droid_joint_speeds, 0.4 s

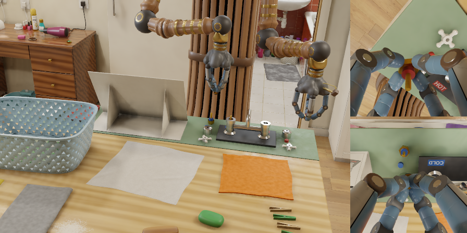R joints 21 33 -89 104 33 -103 24, 447 101 188, 0 -1 -100, 62 78 -1, 1, tips 0 -9 178, 10 0 180, 0 11 179, -10 0 180. L joints 4 3 31 102 -1 -105 149, 471 507 132, 0 0 -100, 100 8 0, 22, tips 0 20 178, 22 0 178, 0 -21 179, -22 0 178. Torso joints 619. Base. Camera 2168 461 899, -85 -27 -44, -32 95 2

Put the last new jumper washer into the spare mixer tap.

[-0.80, 0.37, 0.16, -0.56, 0.33, 0.36, 0.38, 1.00, 0.000, 0.000, 0.000, 0.000, 0.000, 0.000, 0.000, 0.000, 0.000, 0.000, 0.000, 0.000, 0.00, -0.01, 0.00, 0.01, 0.00, 0.00, 0.00, 0.96, 0.000, 0.000, 0.000, 0.000, 0.000, 0.000, 0.000, 0.000, 0.000, 0.000, 0.000, 0.000, 0.001, 0.000, 0.000, 0.000]
